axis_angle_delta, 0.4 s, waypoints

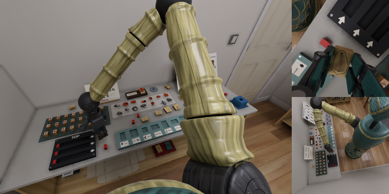R 582 -123 86, 0 1 -100, 100 1 1, 34. Base. Head -40 40. Camera 115 -56 682, 59 -49 -65, -64 -77 0

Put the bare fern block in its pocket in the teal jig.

position: -3.3 -8.1 -0.3; rotation: -0.01 0.02 -1.00 25.8; gripper: 2.6
base: 0.0 0.0 0.0
